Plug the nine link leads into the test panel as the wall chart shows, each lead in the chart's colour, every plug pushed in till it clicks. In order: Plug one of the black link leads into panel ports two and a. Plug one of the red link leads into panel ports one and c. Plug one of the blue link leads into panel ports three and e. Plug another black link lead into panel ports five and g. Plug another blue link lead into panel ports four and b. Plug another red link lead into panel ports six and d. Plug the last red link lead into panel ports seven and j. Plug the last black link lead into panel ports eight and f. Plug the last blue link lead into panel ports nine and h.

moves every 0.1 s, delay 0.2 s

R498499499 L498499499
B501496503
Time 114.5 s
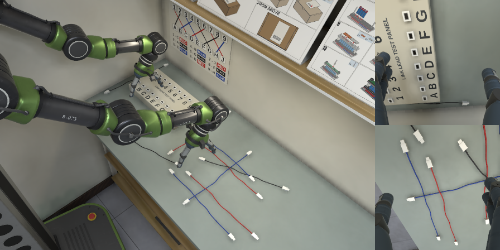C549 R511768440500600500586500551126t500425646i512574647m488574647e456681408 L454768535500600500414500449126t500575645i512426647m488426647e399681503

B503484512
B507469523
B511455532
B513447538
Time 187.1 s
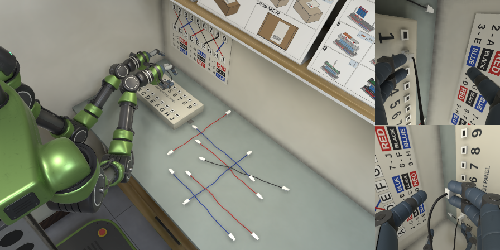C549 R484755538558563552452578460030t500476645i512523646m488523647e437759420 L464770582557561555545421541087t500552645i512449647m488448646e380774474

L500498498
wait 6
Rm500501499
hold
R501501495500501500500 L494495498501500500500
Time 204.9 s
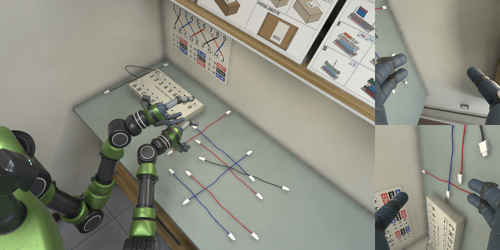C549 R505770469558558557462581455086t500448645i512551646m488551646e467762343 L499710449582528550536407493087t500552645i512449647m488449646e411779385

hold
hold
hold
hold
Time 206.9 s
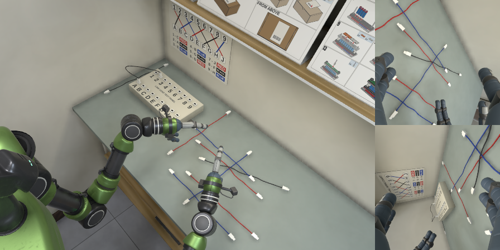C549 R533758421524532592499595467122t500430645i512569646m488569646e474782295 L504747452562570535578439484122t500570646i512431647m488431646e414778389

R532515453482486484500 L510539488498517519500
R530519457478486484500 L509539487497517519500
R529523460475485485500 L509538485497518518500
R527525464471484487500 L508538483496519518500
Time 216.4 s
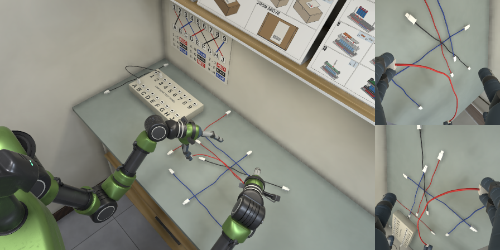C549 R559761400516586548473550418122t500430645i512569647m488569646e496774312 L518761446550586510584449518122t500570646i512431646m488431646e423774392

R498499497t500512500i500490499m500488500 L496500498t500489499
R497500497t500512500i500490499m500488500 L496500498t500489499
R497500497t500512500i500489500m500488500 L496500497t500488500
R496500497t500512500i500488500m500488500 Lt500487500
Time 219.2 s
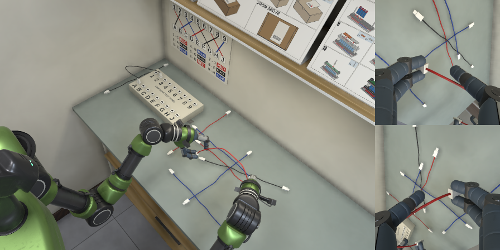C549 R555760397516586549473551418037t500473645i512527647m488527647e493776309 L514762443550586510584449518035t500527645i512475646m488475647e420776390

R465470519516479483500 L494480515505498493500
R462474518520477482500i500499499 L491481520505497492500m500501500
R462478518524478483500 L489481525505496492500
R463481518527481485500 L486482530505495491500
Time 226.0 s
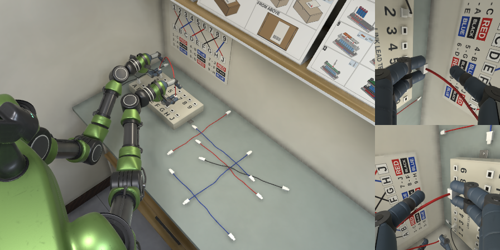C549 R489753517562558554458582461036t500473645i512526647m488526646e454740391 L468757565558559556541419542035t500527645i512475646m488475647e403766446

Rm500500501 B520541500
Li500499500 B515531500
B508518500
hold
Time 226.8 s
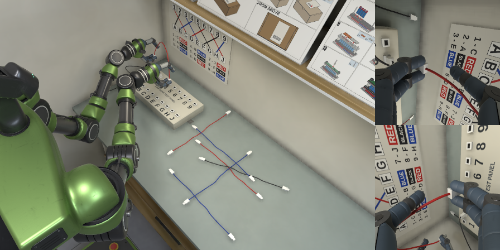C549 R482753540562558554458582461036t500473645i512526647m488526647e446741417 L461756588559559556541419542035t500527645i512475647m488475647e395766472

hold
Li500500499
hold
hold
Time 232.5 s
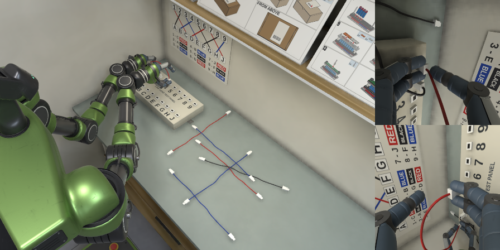C549 R482753540562558554458582461036t500473645i512526646m488526646e446740417 L460781591559559554543420541005t500498639i512475646m488476646e394767471

L500509499
L500511499
L500512499
Rm500499500 L501512499
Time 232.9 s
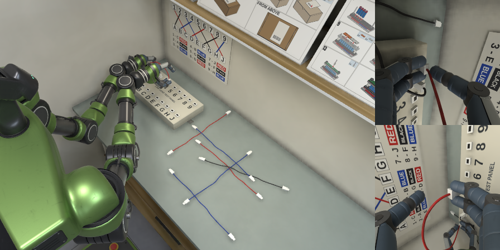C549 R481753540562558554458582461036t500473645i512526646m488526646e446740417 L460781591560559554543419541005t500498639i512476646m488477646e394767471

L501512499
Ri500500501
hold
hold
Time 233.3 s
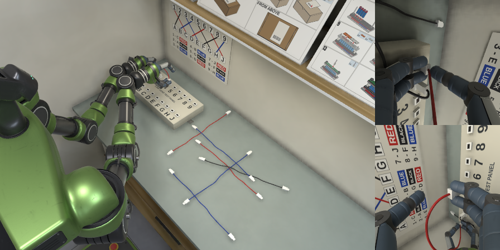C549 R482753540562558554458582461036t500473645i512526646m488526646e446740417 L460783591560559554543419541003t500498639i512478645m488478645e394767471

hold
L500502499t500531507i500497502m500497502
L500498499t500545506i500487502m500487502
L500496499t500554502i500475501m500474501
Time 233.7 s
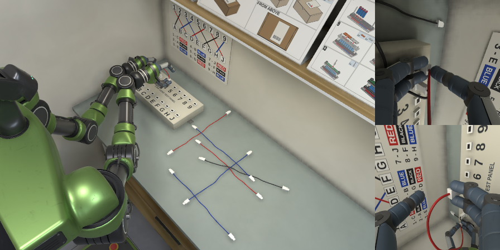C549 R482753540562558554458582461036t500473645i512526647m488526647e446740417 L460783591560559554543419541003t500499639i512479645m488479645e394767471

L499496498t500536499i500461500m500461500
Ri500500499 L497498496500501501500t500516500i500458498m500458498
L496500495t500503501i500463496m500463496
L496501495i500476497m500471495
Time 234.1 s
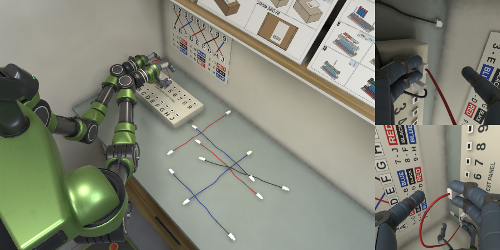C549 R482753540562558553458582461036t500473645i512526647m488526647e446740417 L461782591560559554543420541066t500550645i512466646m488466646e394767471

L496503495i500479496m500474494
Rm500501500 L495501495t500499500
L496498495i500483497m500478495
L496491495m500481496
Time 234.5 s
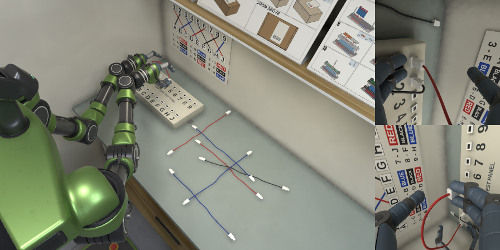C549 R482753540562558554458582461036t500473645i512526646m488526647e446740417 L460779591560559554544420540088t500553646i512448646m488447646e393767471

Ri500501501 L496484495i500489499m500484498
L497477496i500493499m500489498
L498474497i500504501m500497500
L499479497i500513502m500504501
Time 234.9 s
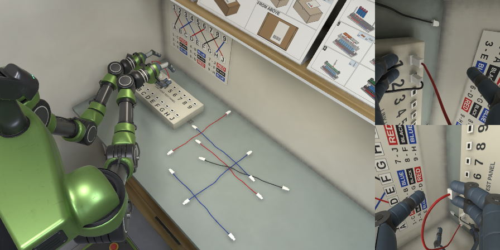C549 R482753540562558554458582461036t500473645i512526646m488526647e446740417 L459777590559560554544420541100t500552646i512435644m488435644e393768470

Rm500499500 Li500514502m500514503
Ri500499500 L500494498i500511502m500517503
Lm500515502
L500498499
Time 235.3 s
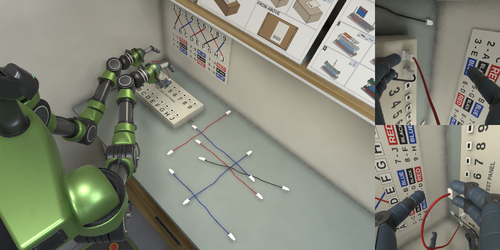C549 R481753540562558554458582461037t500473645i512527647m488527647e446741417 L458771589559560554544420541096t500552646i512443646m488434644e393767470

Li500501500
hold
hold
R502496496502500500500i500500499 L494488491503499499500
R504493493503501500500 L489476483507499498500
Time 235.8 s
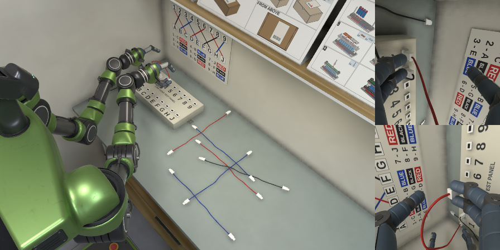C549 R482753540562558554458582461036t500473645i512526647m488526647e446741417 L458770589559560554544420541086t500552646i512449647m488449646e393767471

R507490490505501500500 L485459470512499497500
R508489488506501500500 L486447459516500496500
R509492487505501500500 L492442450518502498500
R510497488504501500500 L500442445519505501500
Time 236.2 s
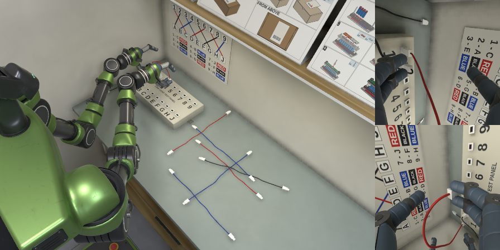C549 R483752539562556555457583463036t500473645i512526646m488526647e446742416 L456764586560556558542417536086t500552646i512449647m488449646e391770466

R509502489 L511449443520509510500
R509507490502500500500i500500501 L519457443521512518500
R508510491 L524466445521513525500
R508512492 L525474447520514529500
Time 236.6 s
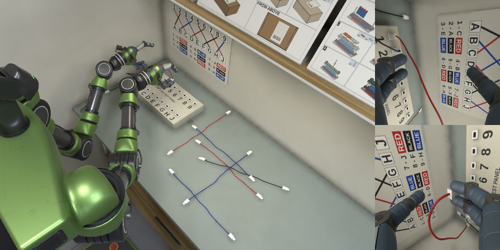C549 R486750536562554557457584468036t500473645i512526646m488526647e448747413 L455746569562544565544412517086t500552646i512449647m488449646e389775456

R507515492500499500500 L525480448520513531500
R506518493499499500500 L525485449519513531500
R506523493497499500500i500501500 L523490448518513532500
R507527493496499500500 L521493448517512531500
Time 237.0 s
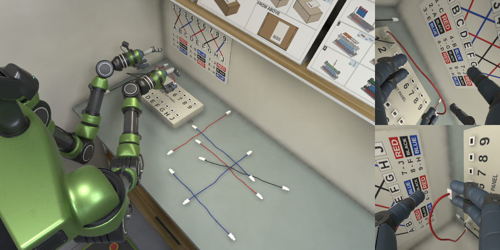C549 R488754534562553557457584468036t500473645i512526647m488526647e449750410 L463737552558547567570429490086t500552646i512449647m488449646e392776453

R507530494494499500500 L517496450514511528500
R507530494494500500500 L513498457511509522500
R505522496 L507499470507506514500
L503499484
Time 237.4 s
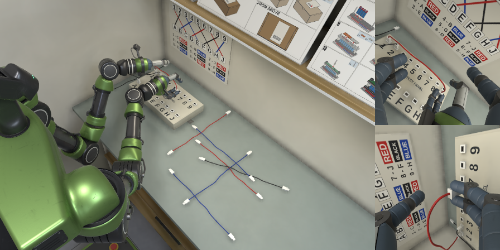C549 R490762532561556556457583464036t500473645i512526647m488526647e450752408 L470734536549552570586461468086t500552646i512449647m488449646e397775452

hold
hold
hold
hold
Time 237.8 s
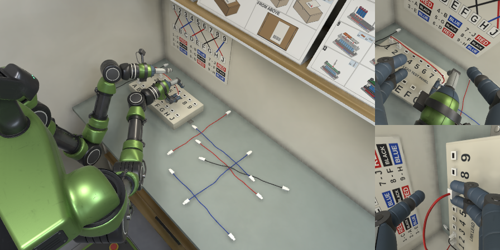C549 R492768531562558554457582461036t500473645i512526647m488526647e451753408 L471734529546554570589474461086t500552646i512449647m488449646e399775451

Ri500500499 B499506500
B496517500
B493530499
B490541499
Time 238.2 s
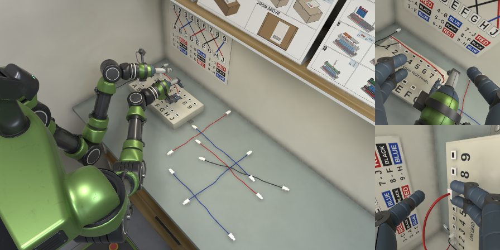C549 R491768532561558554457582461036t500473645i512526646m488526647e450753408 L471734529546554570589474461086t500552646i512449647m488449646e398775451

B489551499
B487557499
Ri500500501 B487560498
B486560498
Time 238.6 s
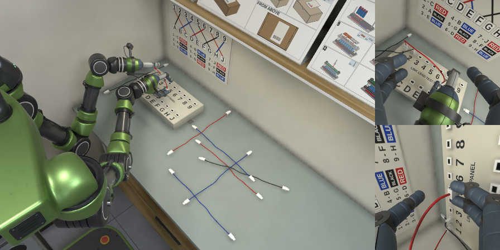C549 R476768542562558554457582461036t500473645i512526646m488526647e437753417 L456734540547554570588474461086t500552646i512449647m488449646e385775461

B487558499
B488552499
B490545499
B492535499
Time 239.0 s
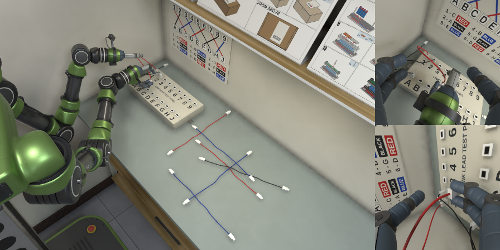C549 R456768557562558553457582461036t500473645i512526647m488526647e417753432 L435734555547554570588474461086t500552646i512449647m488449646e365775476

B495524500
B498511500
hold
hold
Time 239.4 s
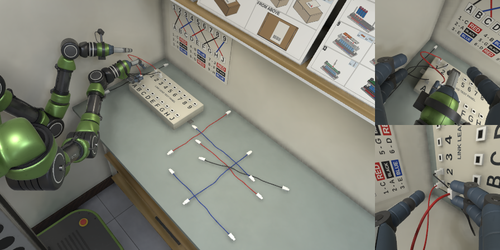C549 R445768565562558553457582462036t500473645i512526647m488526647e404753441 L425734563547554570588474461086t500552646i512449647m488449646e353775485

hold
hold
hold
hold
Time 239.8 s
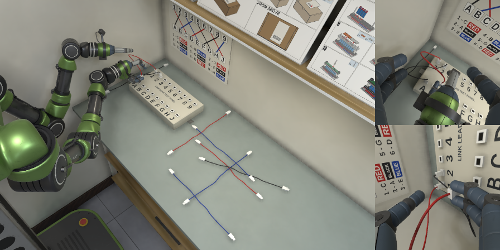C549 R446768564562558553457582462036t500473645i512526647m488526647e404753441 L426734562547554570588474460086t500552646i512449647m488449646e352775485

hold
Ri500500499
hold
hold
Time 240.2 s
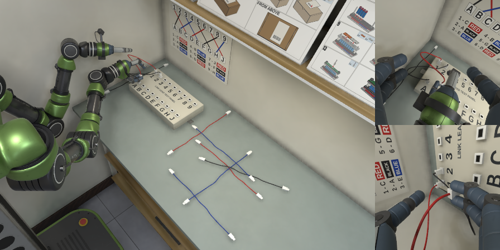C549 R445768565562558553457582462036t500473645i512526647m488526647e403753442 L425734562547554570588474461086t500552646i512449647m488449646e352775486

hold
R505504495500500501500
R510510491499499501500i500500501
R514515488499499502500
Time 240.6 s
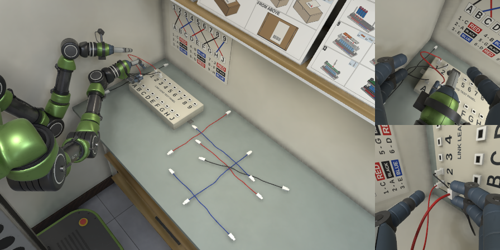C549 R446768565562558553457582462036t500473645i512526646m488526647e403753442 L425734562547554570588474461086t500552646i512449647m488449646e352775485

R515516487499499502500
R515516488499499502500
R515517488499499502500
R511514491
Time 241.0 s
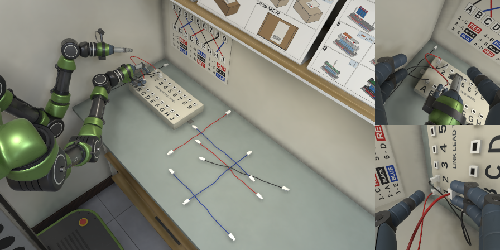C549 R450773562560560553456580460036t500473645i512526647m488526647e405755439 L425734562547554570588474461086t500552646i512449647m488449646e352775485

R505511494
R502507497
R500504498
hold
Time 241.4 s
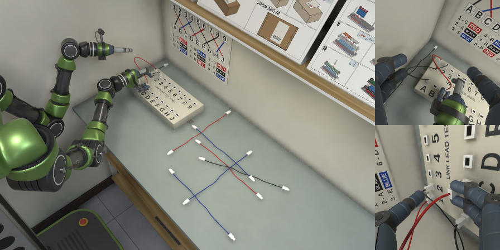C549 R453778559559561553455579459036t500473645i512526647m488526647e407758436 L425734562547554570588474461086t500552646i512449647m488449646e352775486

R500500499
hold
hold
Ri500500499
hold
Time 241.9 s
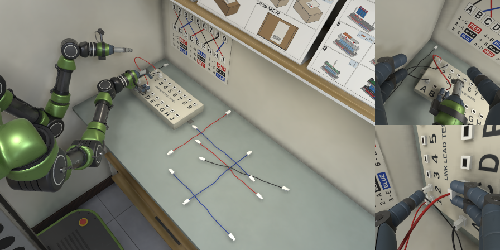C549 R453779559559561553455579459036t500473645i512526647m488526647e407758436 L425734562547554570588474461086t500552646i512449647m488449646e352775486

hold
R500499498
R500500498
R500501498
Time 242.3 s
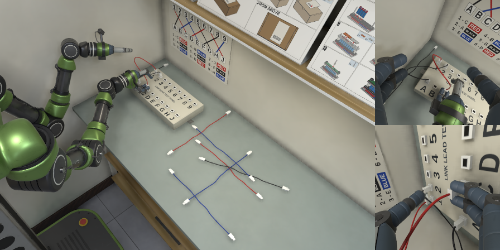C549 R453779559559561553455579459036t500473645i512526646m488526647e407758436 L425734562547554570588474461086t500552646i512449647m488449646e352775485

R500502498i500500501
R500503498
R500504498
R500504498
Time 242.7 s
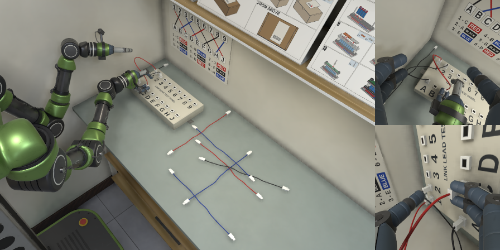C549 R453780559559561553455579459036t500473645i512526646m488526647e407758436 L425734562547554570588474461086t500552646i512449647m488449646e352775485

R499504498m500501500
hold
R500502499
Rm500503501
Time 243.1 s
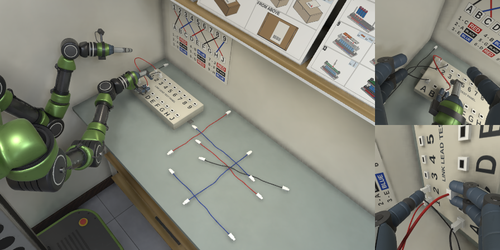C549 R453781559559561553455579459035t500473645i512525647m488525646e407758436 L425734562547554570588474461086t500552646i512449647m488449646e352775486

Ri500503501
Ri500504501m500504501
hold
Ri500505501m500505501
